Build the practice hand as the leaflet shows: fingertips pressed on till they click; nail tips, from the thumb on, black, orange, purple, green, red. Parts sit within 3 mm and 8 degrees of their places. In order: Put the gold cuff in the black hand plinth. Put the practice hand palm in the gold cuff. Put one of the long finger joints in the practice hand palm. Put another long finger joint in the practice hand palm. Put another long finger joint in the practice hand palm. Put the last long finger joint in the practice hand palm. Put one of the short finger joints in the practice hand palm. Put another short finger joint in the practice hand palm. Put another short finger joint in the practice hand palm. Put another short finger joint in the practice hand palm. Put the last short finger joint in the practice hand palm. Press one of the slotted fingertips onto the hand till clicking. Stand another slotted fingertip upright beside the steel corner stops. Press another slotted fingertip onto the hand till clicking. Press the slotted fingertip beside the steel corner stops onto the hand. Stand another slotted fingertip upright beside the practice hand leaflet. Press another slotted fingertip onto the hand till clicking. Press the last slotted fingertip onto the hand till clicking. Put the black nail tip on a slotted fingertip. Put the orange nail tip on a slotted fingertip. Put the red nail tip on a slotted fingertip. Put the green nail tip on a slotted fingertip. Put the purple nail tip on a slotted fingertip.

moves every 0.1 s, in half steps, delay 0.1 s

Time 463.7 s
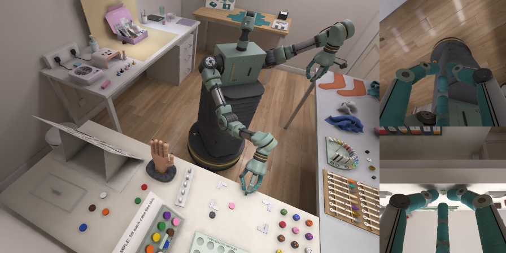C547 R580706343471573438564466431017t500484646i514508646m486509646e566690438 L672631466500600500459500409013t500515647i512493647m487493647e710593521

R497496503
R498494506t500498501
R501486508
R501478511
R504464511t500501500
R502452510t500501500
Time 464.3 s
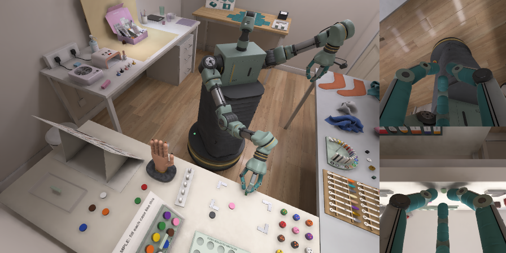C547 R580705344471573438564466431018t500482647i514508646m486509646e566690438 L672631466500600501459500409013t500515647i512493647m487493647e710593521

R500444506
R497446503e499468483
R496458502
hold
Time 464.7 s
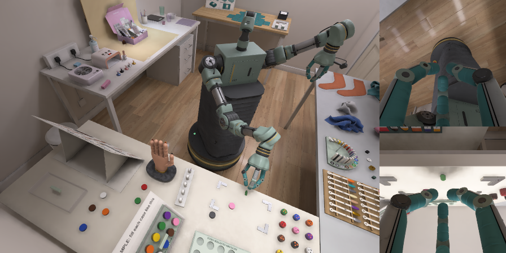C547 R581698345472573438564466431017t500483647i514508646m486509646e567686437 L672631466500600500459500409013t500515647i512493647m487493647e710593521

hold
hold
hold
hold
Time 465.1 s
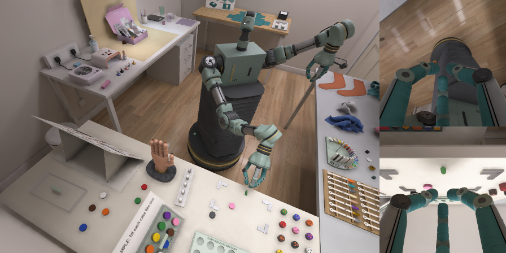C547 R580695345471573438564466431017t500483647i514508646m486509646e566685436 L672631466500600500459500409013t500515647i512493647m487493647e710593521

R492506491501498498500t500505500i496498500m504497500
R489516480505494497500
R483526467508492497500t500505500
R481532460510488495500t500505500i496498500m504497500
R480536459510488495500t500505500i496498500m504498500
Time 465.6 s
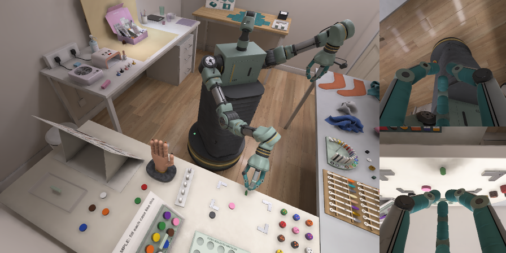C547 R579697342474575439565467431009t500488647i511506646m489506647e566683435 L672631466500600500459500409013t500515647i512493647m487493647e710593521

R482534463510488495500t500505500m504498500
R487532473t500505500i496498500m505498500
R490528484i496498500m505497500
R494524495i496497500
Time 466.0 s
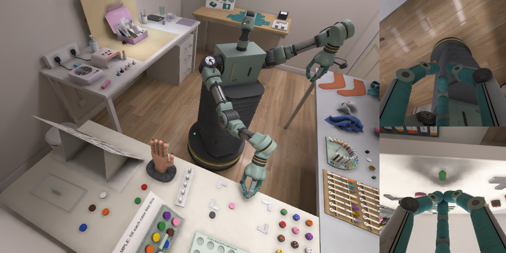C547 R577703335479578442568469434001t500493647i508505647m492505647e564679432 L672631466500600500459500409013t500515647i512493647m487493647e710593521

R497522500t500506497i495496497m506496496
R497514503t500506497m506496496
Ri495497497
Ri494496497m507496497
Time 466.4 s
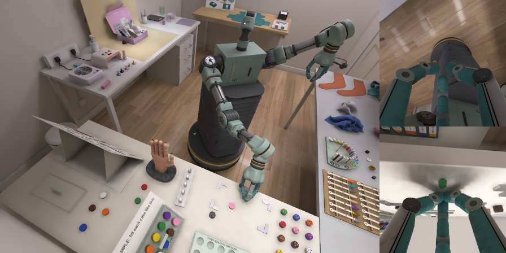C547 R577707334479578442569469434000t500494647i507504647m494504648e564679433 L672631466500600500459500409013t500515647i512493647m487493647e710593521

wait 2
R498502506
R499500510m506495496
R501498514
R501498517
